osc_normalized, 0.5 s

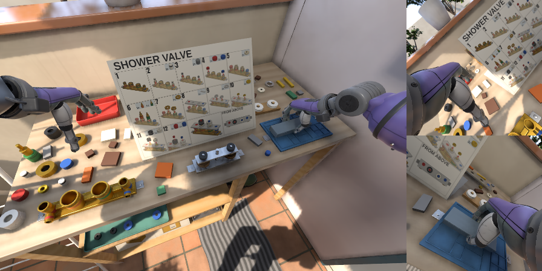R 579 -315 33, 0 -1 -100, 94 35 0, 36, tips 15 22 124, 23 73 125, 6 72 125, -10 43 56. L 445 285 178, 0 0 -100, -100 0 0, 96, tips 15 12 123, 21 -106 124, 4 -106 125, -13 -107 122. Base. Head 0 52. Camera 174 0 487, 62 0 -78, 0 -100 0

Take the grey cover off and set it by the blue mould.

[0.001, 0.001, -0.024, 0.000, 0.000, 0.000, 0.56, -0.006, 0.001, 0.000, 0.000, 0.000, 0.000, 0.000, 0.000, 0.000, 0.000, 0.000, 0.000, 0.000, 0.000, 0.000, 0.000, 0.000, 0.000, -1.00, 0.000, 0.000, 0.000, 0.000, 0.000, 0.000, 0.000, 0.000, 0.000, 0.000, 0.000, 0.000, 0.000, 0.000, 0.000, 0.000, 0.000]
